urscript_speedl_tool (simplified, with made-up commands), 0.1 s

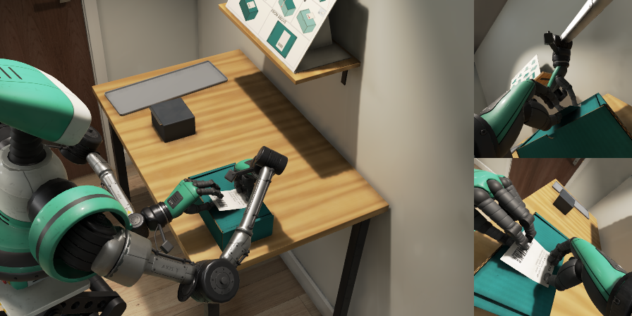R 44 1160 1167, 1 100 -1, -44 1 90, 23, tips 15 26 125, 24 65 125, 6 64 125, -10 40 66, -21 39 60. L -36 1142 1126, 75 46 47, -39 89 -25, 16, tips 17 -30 125, 24 -61 125, 7 -61 125, -10 -40 66, -22 -39 60. Base. Camera 1255, 1 66 75, 100 -2 0

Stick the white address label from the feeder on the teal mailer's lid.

right: speedl(in_tool([0.000, 0.000, 0.000, 0.00, 0.00, 0.00]), a=5)
right: rq_move(206)
right: set_thumb([0.000, 0.000, 0.000])
right: set_index([0.000, 0.000, 0.000])
right: set_middle([0.000, 0.000, 0.000])
right: set_ring([0.000, 0.000, 0.000])
right: set_little([0.000, 0.000, 0.000])
left: speedl(in_tool([-0.010, 0.026, -0.057, 0.00, 0.00, 0.00]), a=5)
left: rq_move(222)
left: set_thumb([0.000, 0.000, 0.000])
left: set_index([0.000, 0.000, 0.000])
left: set_middle([0.000, 0.000, 0.000])
left: set_ring([0.000, 0.000, 0.000])
left: set_little([0.000, 0.000, 0.000])
set_base([0.000, 0.000, 0.00])
